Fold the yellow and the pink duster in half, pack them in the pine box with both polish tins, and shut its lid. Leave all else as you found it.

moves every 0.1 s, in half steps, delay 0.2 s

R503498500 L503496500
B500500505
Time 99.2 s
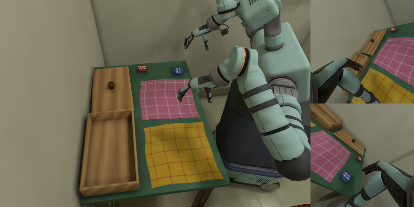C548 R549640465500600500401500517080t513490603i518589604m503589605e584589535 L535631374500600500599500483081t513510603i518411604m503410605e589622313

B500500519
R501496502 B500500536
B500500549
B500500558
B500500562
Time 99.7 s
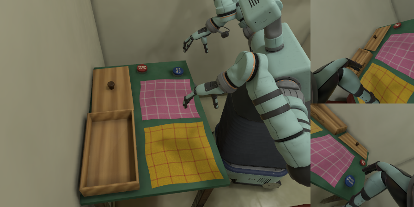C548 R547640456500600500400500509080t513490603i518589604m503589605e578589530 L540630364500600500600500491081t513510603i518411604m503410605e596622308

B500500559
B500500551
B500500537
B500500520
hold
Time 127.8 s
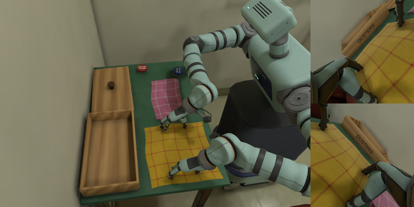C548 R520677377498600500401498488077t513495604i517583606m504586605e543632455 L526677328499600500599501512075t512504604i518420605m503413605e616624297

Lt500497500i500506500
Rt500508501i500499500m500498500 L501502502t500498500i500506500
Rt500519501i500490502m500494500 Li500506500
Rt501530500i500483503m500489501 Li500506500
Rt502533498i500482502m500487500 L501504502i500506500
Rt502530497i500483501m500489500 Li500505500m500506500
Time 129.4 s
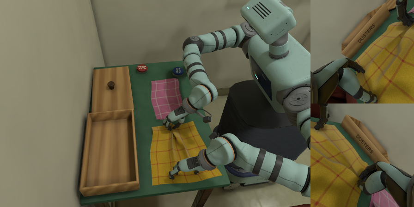C548 R520677377498600500401498488002t515540599i518555603m504556603e543632455 L526677328499600500599501512053t512496605i518441604m504421605e616624297

R501506502t501511495i499487496m500493498 Lt502474493i500509497m500511498
Rt501512495m500492498 L497504500t502477492i500511497m500513497
Rt501513494i500487496 Lt501487495i500510498m500513498
L503502500i500510498m500511499
R502504503i500486496m501492498 L501504502t501489496i499511497m500507500
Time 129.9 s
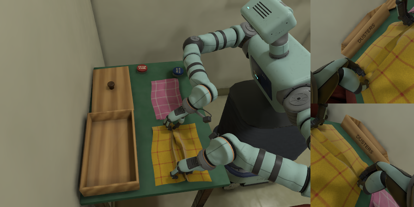C548 R520677377498600500401498488001t514540600i517554604m503554604e543632455 L526677328498600500599501512012t514468601i517455601m504433604e616624297

Ri500486495 Lt501486495i499513496m500506500
Rt501514493 Lt501485494m500506499
R503504500i499486495m500492497 Lt502483493i500514494m500506499
Lt503482493i501515494
Lt503481492m500505499
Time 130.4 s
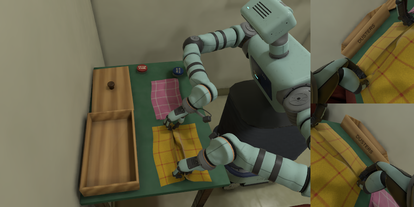C548 R520677377498600500401498488001t515540601i518553604m504554604e543632455 L526677329498600500599502512005t513469602i515458603m504446603e616624297

L502506499t503480492i500516493m500505499
Lt503478491i500516493m500506499
hold
Lt502477490i499517492m500505499
Lt502476489i498517491m500506498
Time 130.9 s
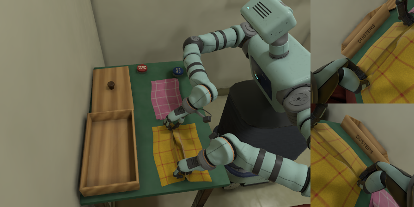C548 R520677377498600500401498488001t514540601i517553604m503554604e543632455 L526677328498600500599502512003t513470603i517460605m503449603e616624297

L503504500i498518491
R502496503 L503498500
R503486505 L503486498t502475489
R503468508i500485495 L504468495i497518490m501506498
R504456509t501515493 L505454497
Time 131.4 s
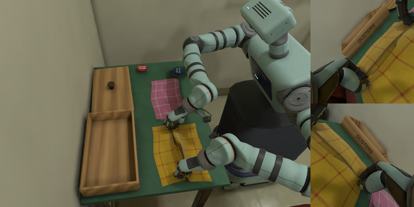C548 R520677377499600500401499488000t514540601i517553604m503553604e543631455 L526677328499600500599501512002t513470603i518460605m503451603e616624297

R504460509m500493497 L505458497t503474489
R500472507t501516492m500492497 L503472498
R499486506i500485494 L499486498
Lt502475488i496520489m500505498
L502498499t502475488
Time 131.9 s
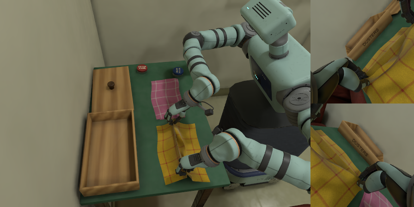C548 R520668378499600500401499488000t515540601i517553605m503552604e543627456 L526668327498600500599502512001t514469604i518459605m504452603e618621297

R501498504
hold
R500494503 L502494499t502474488
R500480503 L500480500m500505498
R497462502500500503500 L496460501498498501500
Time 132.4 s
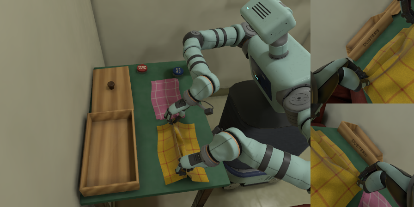C548 R520668378499600500401499488000t515540601i519553605m503552605e543626456 L526668327498600500599501512000t514469604i519459605m504453603e618621297

R494436502 L494436502498498504500
R490418500501500504500 L491418501499500506500
R487414499499500506500 L486412500
R478422496499500506500 L476420500500500503500
R455440495 L456440499499500506500
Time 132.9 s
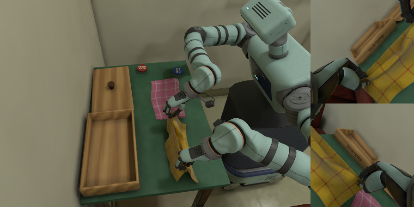C548 R518653377496600500401496488000t515540601i519553605m503552605e546617455 L524653327496600500599504512000t514468604i519458605m503453603e615620298

R438456492500500503500m501492497 L438458495
R428468492499500506500 L428470495498500504500
R434482493497500507500 L433482496499500506500
R455506495497500507500t501517491 L454504498499500506500
R479528498499500506500 L478526501497498507500
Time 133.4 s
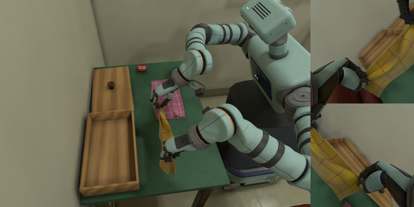C548 R502640375494600500401494488000t515540601i518553605m503552605e550615448 L508640325493600500599507512000t514468604i519458605m503453603e598623303

R502546503499500506500 L502544503497498507500
R523554506497500507500 L521552505499500506500
R540554508497500507500 L539554507499500506500
R551550510499500506500 L550550509499500506500
R557550511501500504500 L556548510499502506500
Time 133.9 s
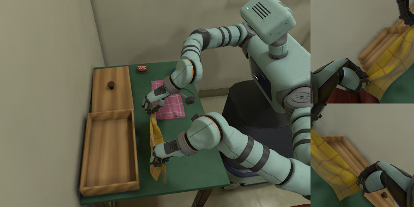C548 R500651374488599498401488488000t515540601i518553605m503552605e546622452 L506651325488599499599512512000t514468604i519458605m503453603e604626300

R557550509501500504500m500491496 L557548509499500506500
R557550509501500504500e495516506 L557550509501500504500
R557550509500500503500 L557550509501500504500
R556548510498500504500 L556546510501500504500
R551542510499500506500i498484494 L550542509501500504500
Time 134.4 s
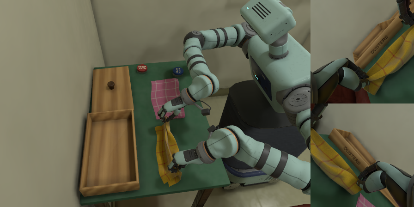C548 R515666376482598498402482488000t515540601i518553605m503552605e543627456 L521666327482598498598518512000t514468604i519458605m503453603e620622297

R539530507 L539532507500500503500
R525518504 L525520504
R512508504 L512508504500500500500
hold
hold
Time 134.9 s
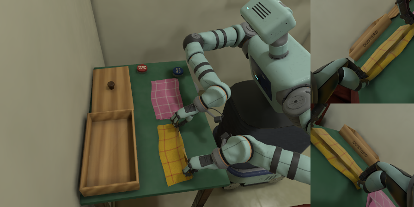C548 R525675378479598497403479488000t514540601i516552605m503551605e543629455 L531675329479598497597521512000t514468604i519458605m503453603e627617298

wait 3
L502496499
hold
hold
L501498502t501481492i496519490m500499501
Lt495515501m500492501
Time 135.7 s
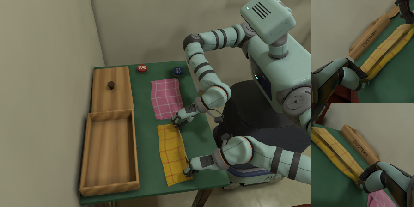C548 R526675378480598497403480488000t514540601i516552605m503551605e543629455 L532675328479598497597521512000t514468604i519458605m503453604e627617298

hold
Lt496515500m500492500
Lm500491501
Lt500501499i499504497m500490501
Lm500490501
Lm500491500
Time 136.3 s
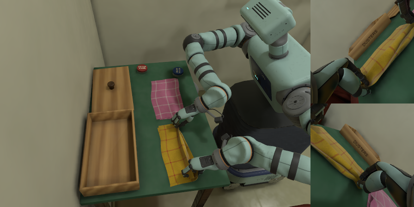C548 R526675378480598497403480488000t514540601i516552605m503551605e543629455 L532675328479598497597521512015t508486604i515475597m503441605e627617298

hold
Lm500496500
hold
hold
Rt496484503m501508500
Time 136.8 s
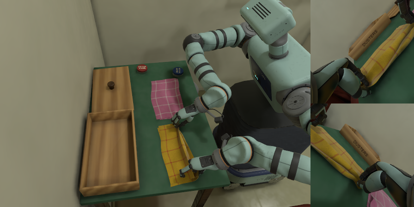C548 R526675378480598497403480488000t514540601i516552605m503551605e543629455 L532675328479598497597521512020t508486604i515475597m503430605e627617298

Rt496483503
Rt496483502i501486494m501509500
Rt497486501m500510501
Rm500510501
Rt499494500m500509500
hold
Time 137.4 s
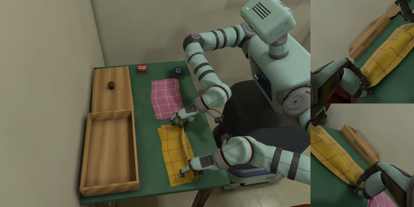C548 R526675378480598497403480488019t509519605i517537599m504565605e543629455 L532675328479598497597521512020t508486604i515475597m503430605e627617298

hold
hold
hold
R504492502t504499500i500515505m500493500 L504490502t505495501i502489506m500510500
R507484503500500497500i501526506 L507482503500500497500t506498501i502459509m500507500
R508470504501500492500 L508472501501500492500i500448504
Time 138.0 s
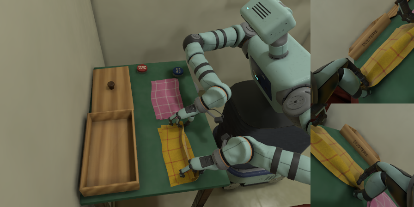C548 R526675378480598498403480488024t509516604i517537599m504570605e543629455 L532675328479598497597521512020t508485604i515475597m503430605e627617298

R507458503502500489500i500514502 L507462503501500487500t502501500i500470502
R504450502502500486500i500505501 L504448502502500486500t499501500i500492500
R501444502501500484500 L502444503501500484500i501505501
R501452502501500487500 L500452503501500487500
R501466502500500493500 L500466503501502492500i500503500
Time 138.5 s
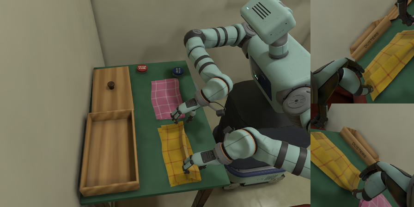C548 R527664378491600499401491488035t513515604i518563605m504563605e544623456 L533664328491600499599509512036t513484605i518434605m503437606e627616298

R501482502 L501480502
hold
R502496503500500500500
hold
R502496506 L502496506
R502498520500502500500 L501498519
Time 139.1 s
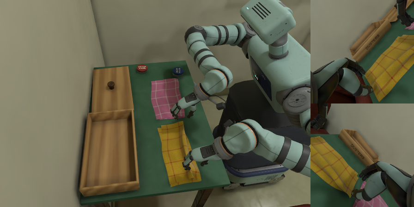C548 R527660378495600499401495488035t513515604i518563605m504563605e545620456 L533660329494600500599506512035t513484605i518437605m503437606e626616298

R502498540 L500498539
R501498568 L498496567e452524497
R502498589500502500500 L498498592500502500500
R501498602502504499500 L499498603500504500500
R502498606502504499500 L498498604500504500500
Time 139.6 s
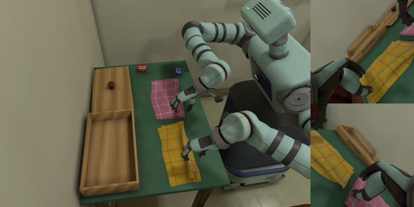C548 R527660391494600499401494489035t513515604i518563605m504563605e541618469 L533660342494600500599506511035t513484605i518437605m503437606e616621298

R503498605502504499500e492502596 L498498604
R503500605e497510597 L498500604500502500500
R503498605502504499500 L499498606500504500500
R503498605502504499500 L499498606500504500500
R502500604502504499500 L498500602500504500500
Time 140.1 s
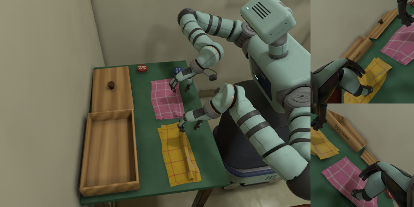C548 R528661420494600499401494492035t513515604i518563605m504563605e540617497 L532661371494600500600506508035t513484605i518437605m503437606e590628306

R502506597 L499506596
R502518582 L499518582
R502530565502502499500 L501530563
R502528540 L502530540
R503520522 L502520523
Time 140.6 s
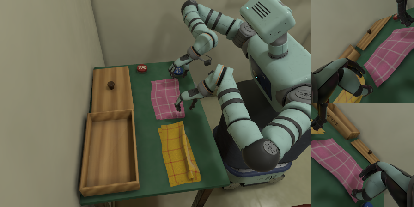C548 R528665444495600499400495494035t513515604i518563605m504563605e548621521 L531666395495600499600505507035t513484605i518437605m503437606e570629323

R504508509 L502508510
hold
R502498499
hold
L502500499
R502504499 L502506499
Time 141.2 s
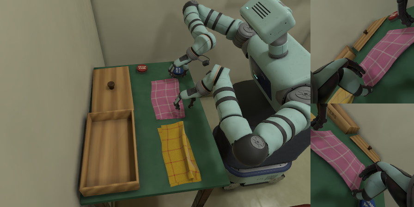C548 R528669447495600499400495494035t513515604i518563605m504563605e549623524 L531669398495600500600505507035t513484605i518437605m503437606e568631326

R500516497 L503514498
R500526497e492532496 L503526498
R502532499 L502532499
R502526499 L502526499
R502516499 L502516499
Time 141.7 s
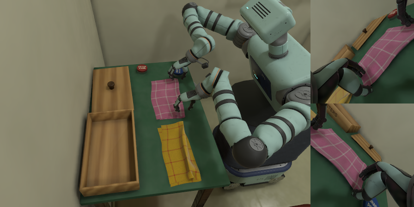C548 R528673447495600500400495494035t513515604i518563605m504563605e548626523 L531673398495600500600505506035t513484605i518437605m503437606e568633326

R504506499 L503506500
hold
hold
R500500500 Lt501502500
Rt500501501i500497500m500498501 Lt501497500i500503500m500503500
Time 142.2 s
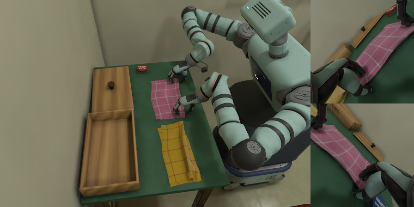C548 R528677447495600499400495494034t513516604i518563605m504563605e547629523 L531677398495600500600505506034t512484605i518437605m503437605e568637325

Rt500504500i500495500m500496500 Lt501495500i500505500m500506500
Ri500495500m500495500 Li500505500
Rt500505500i500495500m500495500 Lt500494500i500505500m500506500
Ri500495500m500495500 L500498500t500494500i500505500m500506500
Rt500505500i500495500m500495500 Lt500493500i500505500m500506500
Rt500506500i500495500m500495500 Lt500493500i500505500m500506500
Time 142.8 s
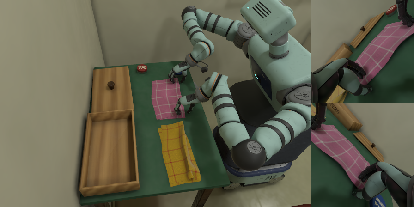C548 R528677447495600499400495494028t513517605i518557605m504558605e547629523 L531677398495600500600505506026t512482605i518443605m503443606e568637325

Ri500495500m500495500 Lt501492499i500505500m500506499
R500500500t500507500i500495500m500495500 Lt500492499i500506500m500507499
Rt500509499i500494500m500495500 Lt500493500i500506500
Rt500509499i500494500m500495500 Lt500495500i500506500m500506500
R500500500t500510499i500494500m500494500 Lt500495500i500507500m500506500
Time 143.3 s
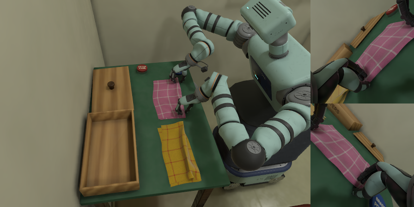C548 R528677447495600499400495494018t512519605i518549606m504551606e547629523 L531677398494600500600506506007t513471605i518451606m503452606e568637325

R503498500t500507499i500493499m500494499 Lt500494500i500508499m500506500
Rt500505500i500493499m500494500 Lt500493500i500504499m500507499
Rt500506500i500493498m500494500 Lt500492499m501502499
Rt500507500i500498500m500494500 L504500499t501491498i500506498m501505498
Rt500504499i500498499m500497499 Lt501487496i499507497m501507497
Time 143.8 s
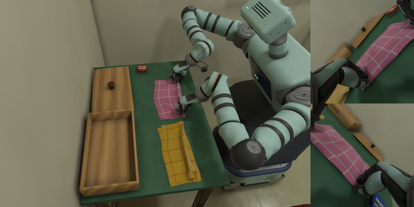C548 R528676447495600499400495494004t513526605i518541605m504544606e547629523 L531676398494600500600506506000t512467606i518458606m503455607e568636325

Rt501511497i499494498m500496498 Lt502482493i499510496m500509496
Rt501517495i498490496m500493497 Lt502480492i499510496m500510496
Rt502520493i498489495m500492496
R501502502
R501502502
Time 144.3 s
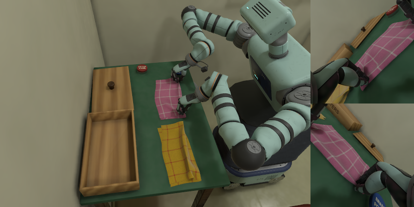C548 R528676447495600499400495494000t512528605i516540605m503542606e547629523 L531676398494600500600506506000t511463605i520463604m502455607e568636325

hold
L502500499i497505498
hold
hold
R500494500 L502494499
R498486501 L500488500
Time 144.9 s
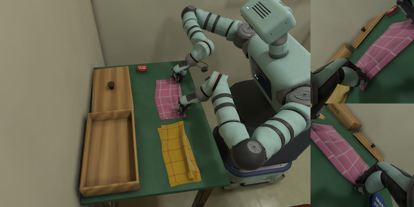C548 R528676447495600499400495494000t513528605i519539604m503541606e547629523 L531676398494600500600506506000t511463605i520464603m501455607e568636325

R497476500 L497478500
R497468500 L497470500
R498470501 L499472498
R500480500 L499480498
R500490500
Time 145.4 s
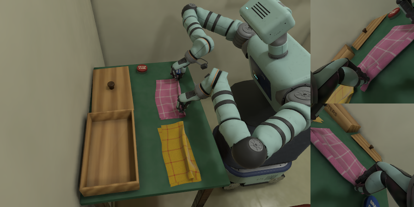C548 R527671447495600499400495494000t513528605i519539605m503541606e548625524 L530671398494600500600506506000t511463604i519464603m501455607e568632325

hold
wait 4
R502498499
hold
R502498499
hold
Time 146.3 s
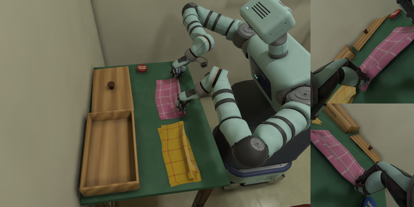C548 R526670447495600499400495494000t513528605i519539605m503541606e548625523 L530670398495600500600505506000t511463604i519464603m501456607e568632325

hold
R502484499 L500484500
R497470500 L497470500
R493450500 L492452499
R486434500501500502500 L486434498
R474426498501500504500 L476424497501500504500
R466420497499500506500 L469420497500500507500
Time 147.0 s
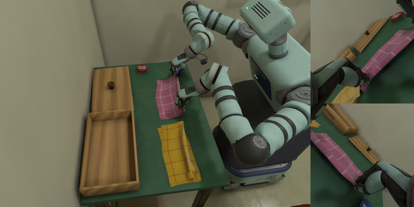C548 R525662447495600500400495494000t513528605i519539605m503541606e549620523 L528662397495600500600505506000t511463604i519464603m501456607e568626326

R462418498499500508500 L462418498499500508500
R459418497500500510500 L459418497499500508500
R459422497501500509500 L459420497499500508500
R463426496499500508500 L463426496500500510500e489490520
R472442498499500508500 L473444497
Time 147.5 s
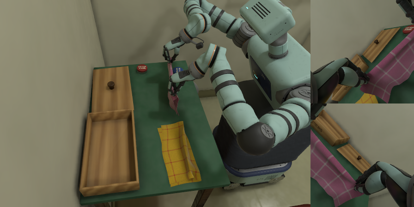C548 R514641446489599499401489494000t513528605i519539605m503541606e550612521 L517641397489599499599511506000t511463604i519464603m501456607e568617330

R483464500 L483464497501500504500
R494480499 L493480500
L500492500500500503500
hold
hold
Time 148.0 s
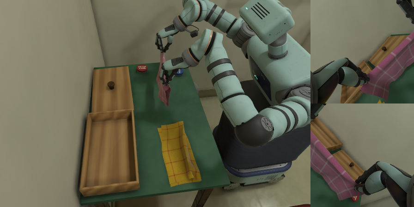C548 R508630446485599499401485494000t513528605i519539605m503541606e550610519 L511630397485599499599515506000t511463604i519464603m501456607e567615332

hold
hold
hold
hold
hold
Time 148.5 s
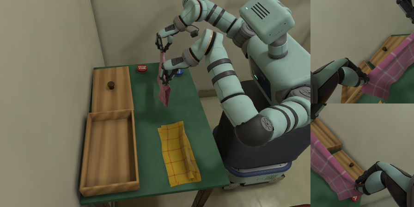C548 R508630446485599499401485494000t513528605i519539605m503541606e550610519 L511630396484599499599516506000t511463604i519464603m501456607e567615332

hold
hold
B501503502
B506513508
B513527514
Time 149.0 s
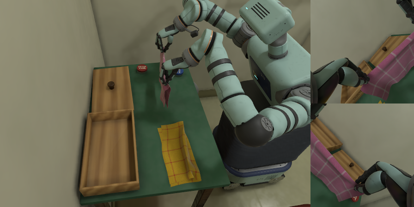C548 R508630445485599499401485494000t513528605i519539605m503541606e550610518 L511630396484599499599516506000t511463604i519464603m501456607e567615331

B519538520
R498498487 B522545524
B521545524
B518539520
B513527515
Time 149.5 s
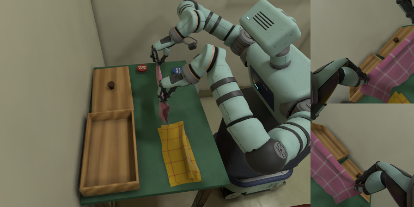C548 R501631414485599498402485487000t513528605i519539605m503541606e537610488 L508631366485599498598515513000t511463604i519464603m501456607e569615303

B507513508
hold
hold
hold
hold
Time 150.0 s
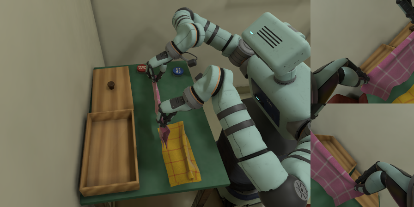C548 R499630400485599497403485484000t513528605i519539605m503541606e533610477 L508630351484599497597516516000t511463604i519464603m501456607e570615293

hold
hold
hold
hold
hold
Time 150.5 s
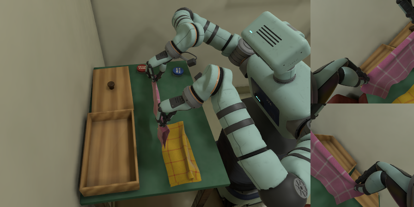C548 R499630399485599497403485484000t513528605i519539605m503541606e533610477 L508630351484599497597516517000t511463604i519464603m501456607e570615293

hold
R491496491500500503500 L490496490
R476496480 L473496480500502503500
R457496467499502506500 L454496466500502507500
R442496453500504510500 L438496453500502510500
